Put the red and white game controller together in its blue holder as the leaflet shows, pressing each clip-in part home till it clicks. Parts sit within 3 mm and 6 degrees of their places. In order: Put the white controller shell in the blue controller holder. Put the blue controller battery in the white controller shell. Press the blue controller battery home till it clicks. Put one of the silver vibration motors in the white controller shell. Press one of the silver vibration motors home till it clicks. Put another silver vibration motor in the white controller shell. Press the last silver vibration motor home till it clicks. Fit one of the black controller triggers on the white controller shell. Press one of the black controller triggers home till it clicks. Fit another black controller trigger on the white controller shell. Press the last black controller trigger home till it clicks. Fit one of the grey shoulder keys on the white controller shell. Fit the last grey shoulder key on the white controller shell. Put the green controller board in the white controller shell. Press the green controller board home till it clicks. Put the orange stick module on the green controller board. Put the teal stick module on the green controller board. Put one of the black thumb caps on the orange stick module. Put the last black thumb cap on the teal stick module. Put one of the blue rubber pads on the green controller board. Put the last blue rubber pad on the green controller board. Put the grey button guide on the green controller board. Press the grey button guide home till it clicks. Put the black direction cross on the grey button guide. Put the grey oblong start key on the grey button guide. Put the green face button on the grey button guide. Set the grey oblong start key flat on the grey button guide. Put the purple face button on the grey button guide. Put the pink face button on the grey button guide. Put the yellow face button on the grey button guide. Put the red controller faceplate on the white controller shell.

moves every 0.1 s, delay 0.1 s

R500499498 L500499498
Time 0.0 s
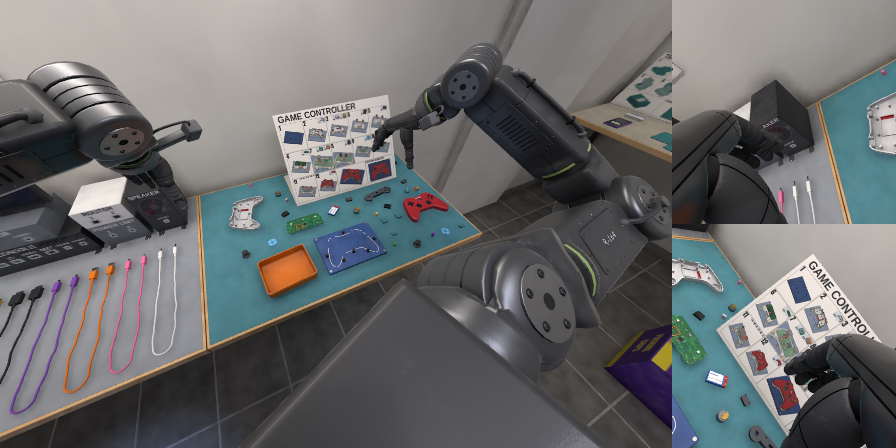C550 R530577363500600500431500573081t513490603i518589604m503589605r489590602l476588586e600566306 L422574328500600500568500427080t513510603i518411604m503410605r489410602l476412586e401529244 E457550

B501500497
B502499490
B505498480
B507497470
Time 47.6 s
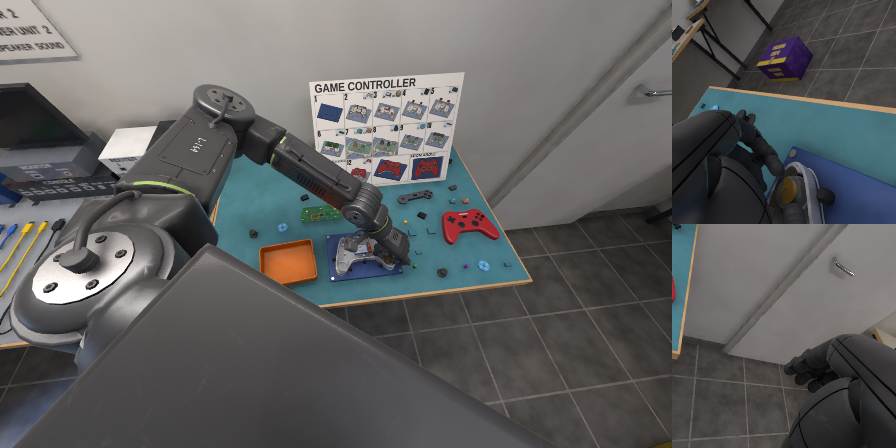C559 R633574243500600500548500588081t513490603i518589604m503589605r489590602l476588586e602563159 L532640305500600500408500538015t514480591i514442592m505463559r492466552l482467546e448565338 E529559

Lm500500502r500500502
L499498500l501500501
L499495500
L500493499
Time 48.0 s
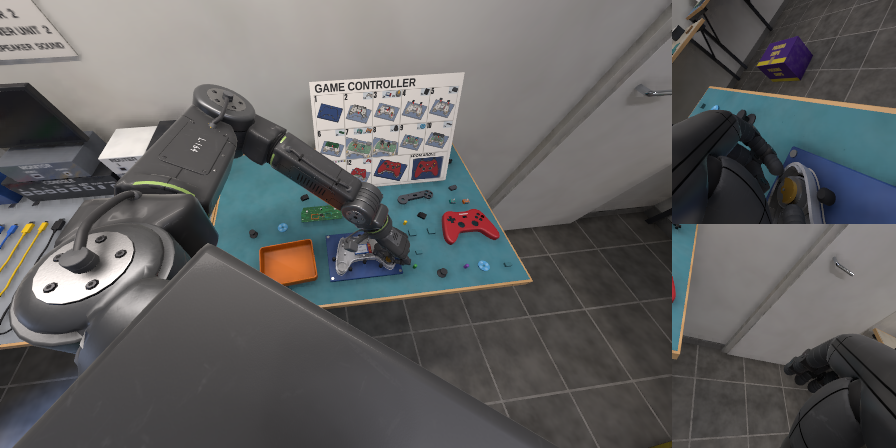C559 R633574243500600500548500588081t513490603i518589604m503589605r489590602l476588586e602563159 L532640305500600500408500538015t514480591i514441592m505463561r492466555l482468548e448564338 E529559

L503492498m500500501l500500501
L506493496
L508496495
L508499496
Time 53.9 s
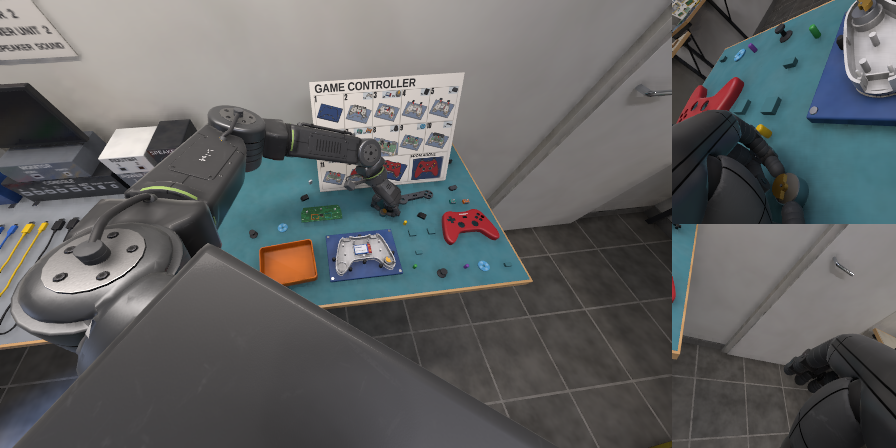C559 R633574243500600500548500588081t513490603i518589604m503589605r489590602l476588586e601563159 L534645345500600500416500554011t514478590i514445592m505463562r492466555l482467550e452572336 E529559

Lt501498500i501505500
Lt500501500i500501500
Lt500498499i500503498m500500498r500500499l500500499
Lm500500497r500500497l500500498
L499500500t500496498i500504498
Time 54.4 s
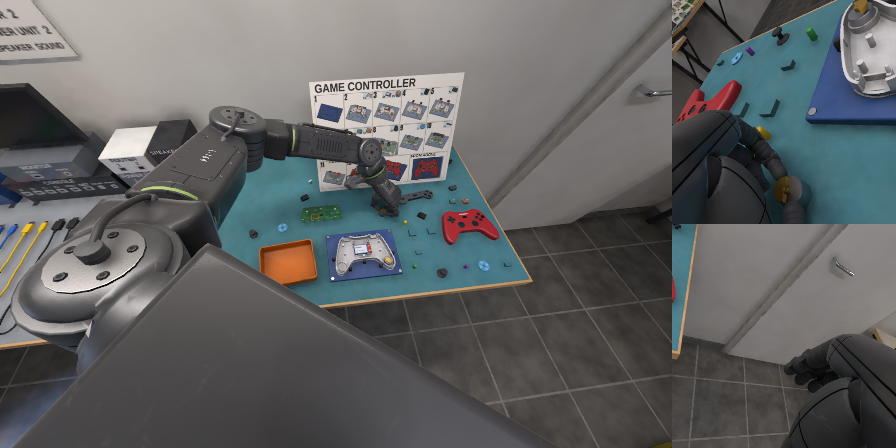C559 R633574243500600500548500588081t513490603i518589604m503589605r489590602l476588586e601563159 L534645345500600500417500556010t514478590i515448592m505463561r492466554l482467550e452572336 E529559

Lt500497499m500500497l501500498
Li501504499r499500498l501500498
Lm500500497
L499499500
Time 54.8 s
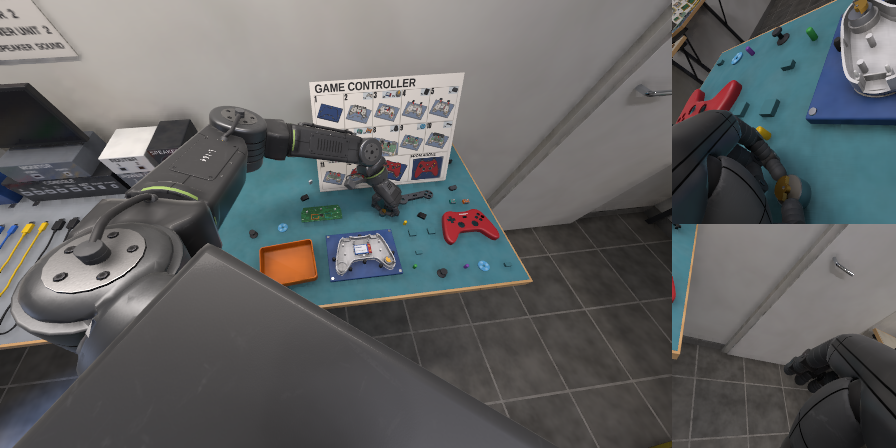C559 R633574243500600500548500588081t513490603i518589604m503589605r489590602l476588586e602563159 L534645345500600500417500556009t515477591i515447592m505463558r492466551l483467547e452572336 E529559

L499495500r500499499l500499498
L498487498500501499500e496491502
L496476496500504499500e493485503
L491470489500512500500e492484503
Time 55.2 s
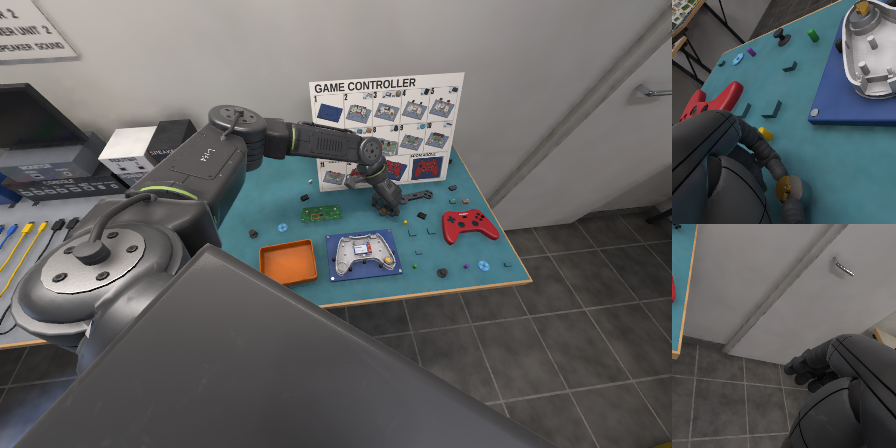C559 R633574243500600500548500588081t513490603i518589604m503589605r489590602l476588586e601563159 L534642345500600500417500556009t515477591i515447592m505463556r492465550l482466545e451570337 E529559

L485471481500523500500e495485503
L480476473500533500500
L476483467500539500500
L473489464500543501500
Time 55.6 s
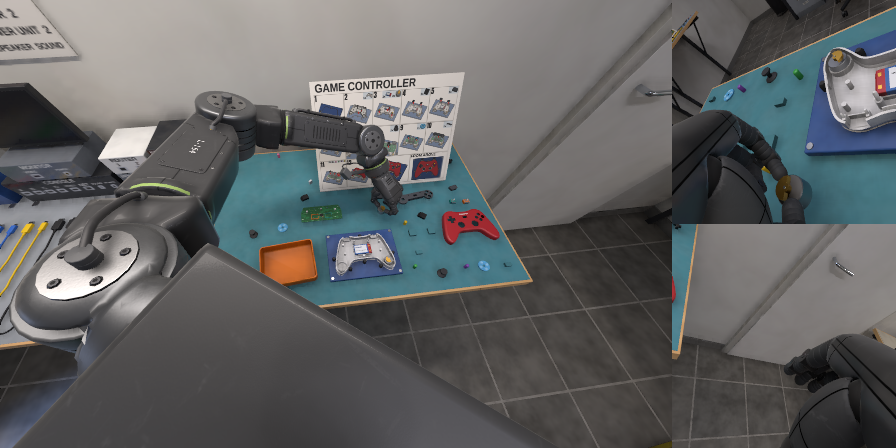C559 R633574243500600500548500588081t513490603i518589604m503589605r489590602l476588586e602563159 L529634339501600500435500576008t515476591i515448592m505463556r492465550l482466545e449566338 E529559

L472492463499545501500e504495501
L472494462499546501500e508488502
L472495462499546501500e514478503
L472496462499546501500e518470503
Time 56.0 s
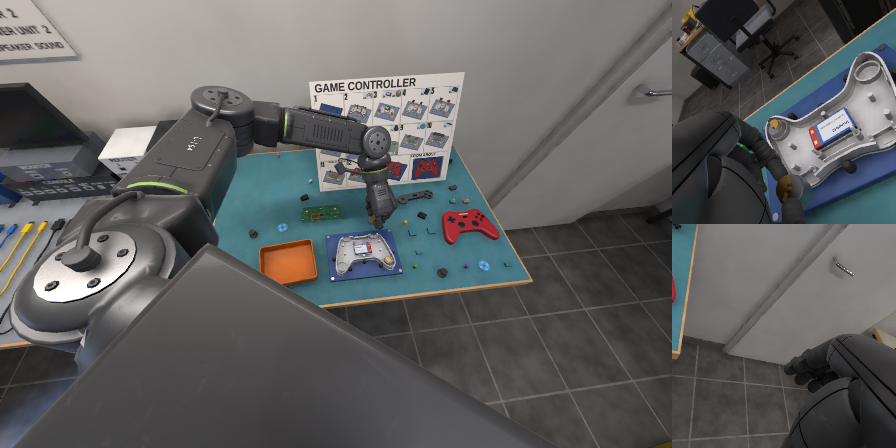C559 R633574243500600500548500588081t513490603i518589604m503589605r489590602l476588586e602563159 L520631325501600501485499599008t515476591i515448592m505463556r492465550l482466545e450562338 E529559

Re501500501 L471498462499546501500e524466502
L471499462500546501500e527466500
L471500462500546501500e528473499
L472500464500544501500e526477498
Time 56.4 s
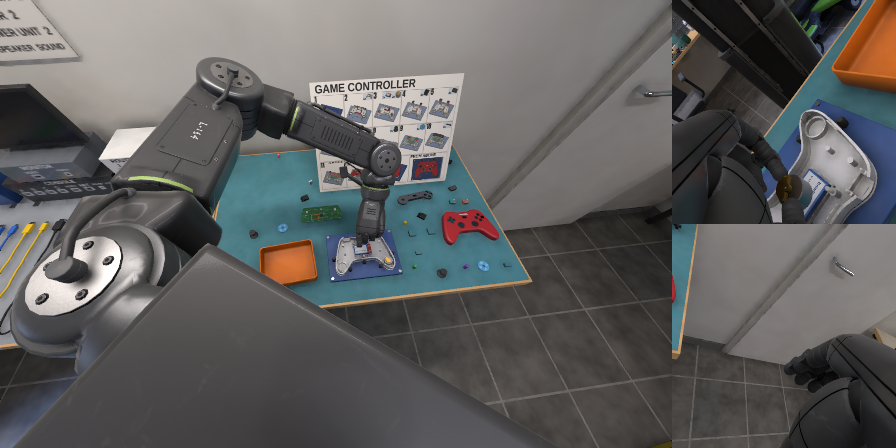C559 R633574243500600500548500588081t513490603i518589604m503589605r489590602l476588586e602563159 L512630314501600501530499595008t515476591i515448592m505463556r492465550l482466545e458551339 E529559

L474503466499541501500e529479496
L477507472500535501500e527487496
L481512477500528501500e524496496
L487515484500519501500
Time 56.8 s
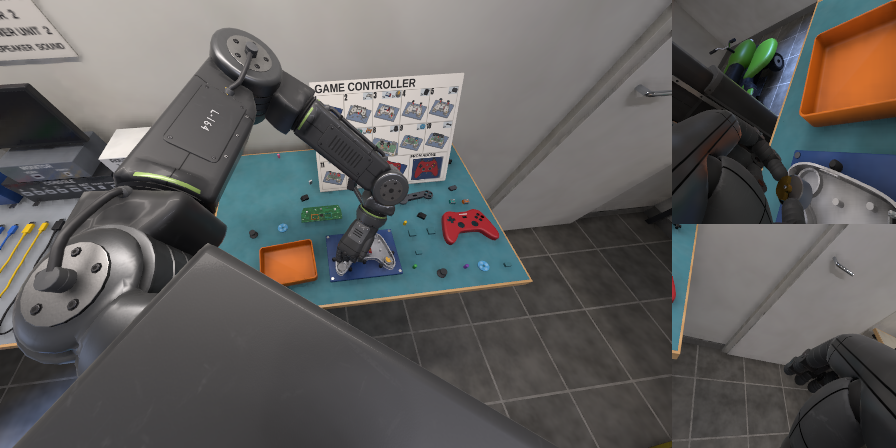C559 R633574243500600500548500588081t513490603i518589604m503589605r489590602l476588586e601563159 L504632304500600501569499573008t515476591i515448592m505463556r492465550l482466545e466547338 E529559

L492515490500511501500
L495512495
hold
hold
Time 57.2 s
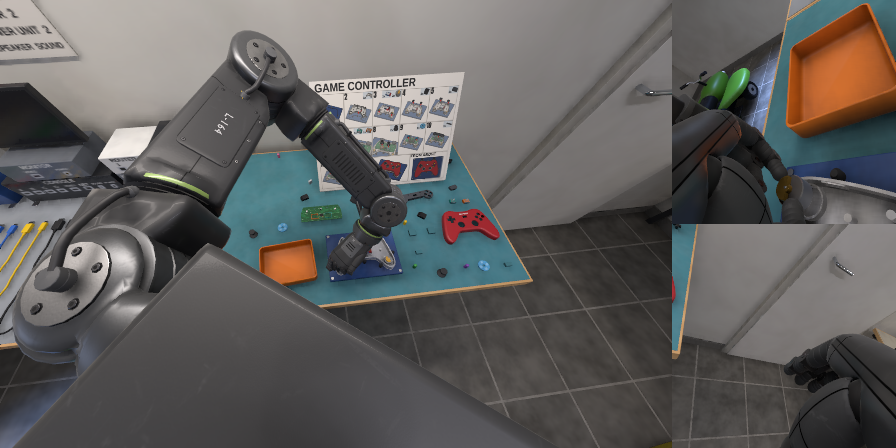C559 R633574243500600500548500588081t513490603i518589604m503589605r489590602l476588586e602563159 L502636301499600501578500563008t515476591i515447592m505463556r492465550l482466545e469549337 E529559

hold
hold
L500501500
L501503500
L501505500
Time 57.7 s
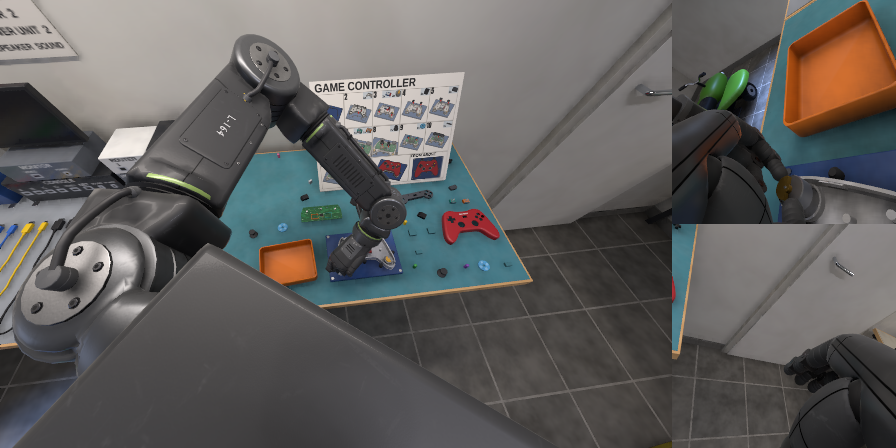C559 R633574243500600500548500588081t513490603i518589604m503589605r489590602l476588586e602563159 L502637301499600501578500563008t515476591i515447592m505463556r492465550l482466545e469549337 E529559

L500506500
L499506499
hold
L498503498
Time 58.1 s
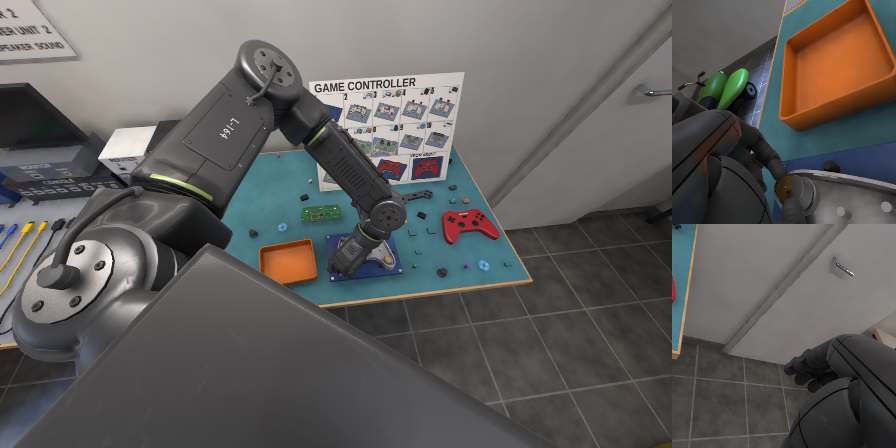C559 R633574243500600500548500588081t513490603i518589604m503589605r489590602l476588586e602563159 L502639301499600501578500563008t515476591i515447592m505463556r492465550l482466545e470551337 E529559

L498502498
L498502499
L499502500
L499503500
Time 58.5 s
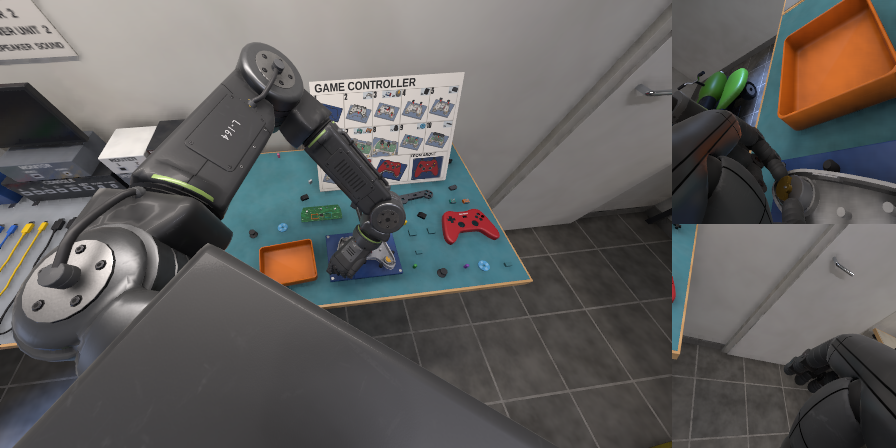C559 R633574243500600500548500588081t513490603i518589604m503589605r489590602l476588586e602563159 L502640300499600501578500563008t515476591i515447592m505463556r492465550l482466545e470551337 E529559

L499504500
L499504500
L499500500
L499499500
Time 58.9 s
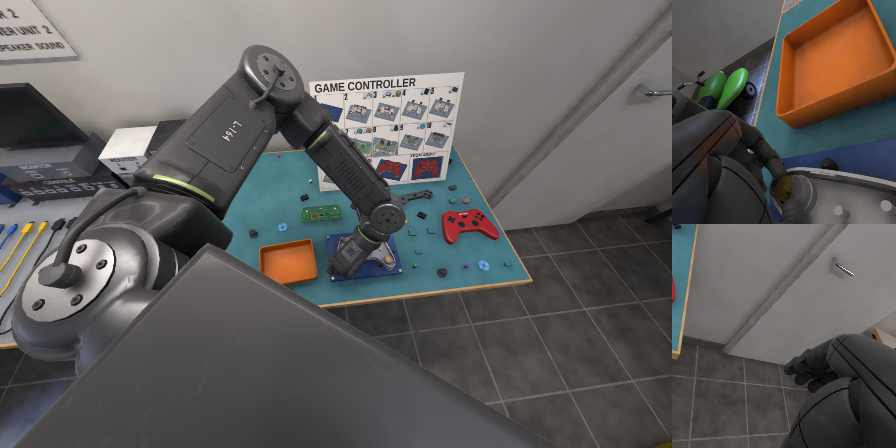C559 R633574243500600500548500588081t513490603i518589604m503589605r489590602l476588586e602563159 L502641301499600501578500563009t515477591i515448591m505463556r492465550l482466545e470552337 E529559

hold
hold
hold
hold
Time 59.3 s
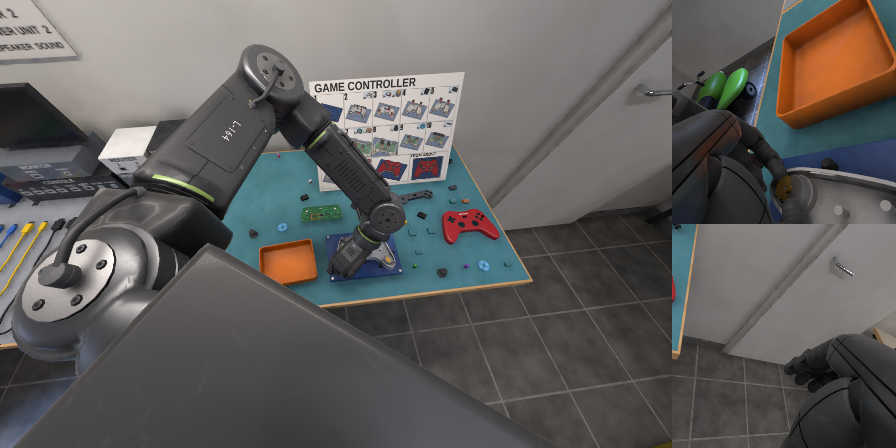C559 R633574243500600500548500588081t513490603i518589604m503589605r489590602l476588586e602563159 L502640301499600501578500563008t515476591i515447592m505463556r492465550l482466545e470552337 E529559

Lr500500499
Lt500499499i500502499
Lt500501500i500499500r500500501
Lr500500501
Lt500502500i500498500
Lt500503500i500497500
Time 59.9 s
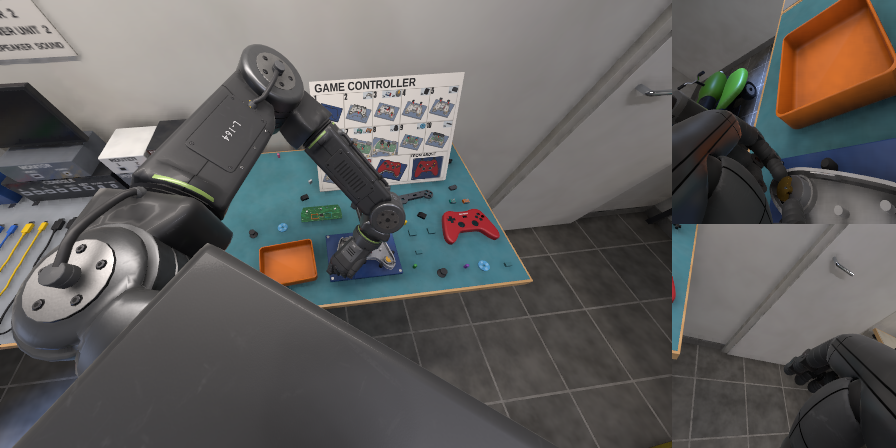C559 R633574243500600500548500588081t513490603i518589604m503589605r489590602l476588586e602563159 L502640301499600501578500563010t515477591i515447592m505463556r492465550l482466545e470552337 E529559

Lt499504500i499495500
Lt500502500
Li500496500
L499499500
